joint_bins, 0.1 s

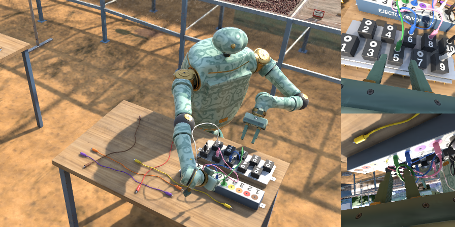R joints 101 36 -110 16 -85 145 2, 582 -378 121, -19 74 -64, -97 -25 0, 22. L joints 70 24 -71 129 64 -82 59, 429 -66 106, 38 -66 -65, -87 -49 0, 44. Torso joints 240. Base. Camera 1453 -1158 1341, -67 42 -61, 51 86 4

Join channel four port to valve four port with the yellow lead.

129 130 129 132 129 125 132 52 128 128 128 128 128 128 128 101 128 128 128 128
